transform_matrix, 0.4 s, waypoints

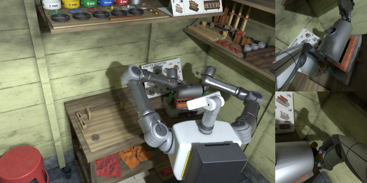R 717 -315 227, 1 0 -100, 76 -65 1, 17, tips 16 33 134, 26 66 135, 7 65 135, -11 47 60. L 684 -34 228, 0 -1 -100, -89 45 -1, 17, tips 16 -34 134, 26 -68 136, 7 -65 135, -11 -47 60. Base. Camera -679 480 1202, 81 -14 -58, -12 -99 7
right matrix: 0.651 0.759 0.006 0.717 0.759 -0.651 -0.003 -0.315 0.001 0.006 -1.000 0.227; gripper: 0.017; thumb: 0.016 0.033 0.134; index: 0.026 0.066 0.135; middle: 0.007 0.065 0.135; ring: -0.011 0.047 0.060
left matrix: -0.450 -0.893 0.002 0.684 -0.893 0.450 -0.008 -0.034 0.006 -0.005 -1.000 0.228; gripper: 0.017; thumb: 0.016 -0.034 0.134; index: 0.026 -0.068 0.136; middle: 0.007 -0.065 0.135; ring: -0.011 -0.047 0.060
base: 0.000 0.000 0.000

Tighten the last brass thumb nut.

right matrix: 0.652 0.758 0.006 0.717 0.758 -0.652 -0.002 -0.315 0.002 0.006 -1.000 0.229; gripper: 0.004
left matrix: -0.453 -0.892 0.001 0.683 -0.892 0.453 -0.009 -0.034 0.008 -0.005 -1.000 0.228; gripper: 0.004; index: 0.025 -0.068 0.136
